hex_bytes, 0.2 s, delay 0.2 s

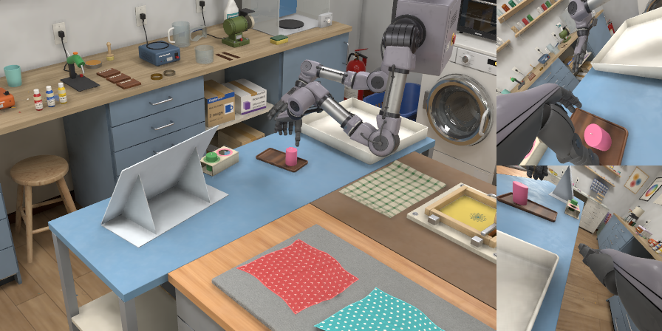R 191 1191 2564, 4 99 -12, -89 -2 -46, 29, tips 55 104 74, 30 141 100, 5 153 101, -20 145 98, -44 122 86. L 167 1095 2190, 0 100 0, 30 0 -95, 83, tips 15 2 124, 25 -96 126, 5 -96 125, -15 -96 122, -37 -92 108. Base. Camera 1212, 0 49 87, 100 0 0

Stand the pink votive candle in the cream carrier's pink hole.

800800800800800800B468008008008008008008008008008008008008008008007FE80D8538008008003657FD7C38017F883C80080084780180783C80081686B818800800800
